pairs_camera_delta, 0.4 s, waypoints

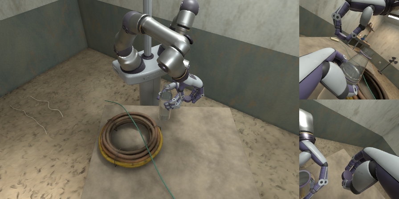R 166 -9 918, -5 73 68, 95 -18 26, 25, tips 17 31 136, 24 73 138, 6 73 138, -13 68 134. L 69 9 1013, -77 62 -16, -57 -57 59, 43, tips 17 -18 136, 25 -76 137, 5 -79 138, -15 -82 133. Camera 842, 0 -72 -70

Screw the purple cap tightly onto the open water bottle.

R: position x=-43 y=-40 z=-2 rotation rx=+1.6 ry=-11.8 rz=-12.8 grip=-15 thumb thumb_x=+1 thumb_y=+10 thumb_z=-2 index index_x=-1 index_y=-7 index_z=-2 middle middle_x=+0 middle_y=-4 middle_z=-2 ring ring_x=+0 ring_y=+0 ring_z=+0 | L: position x=+0 y=+0 z=+0 grip=-15 thumb thumb_x=+2 thumb_y=-32 thumb_z=-8 index index_x=-2 index_y=+20 index_z=-6 middle middle_x=+0 middle_y=+11 middle_z=-3 ring ring_x=+0 ring_y=+4 ring_z=-1
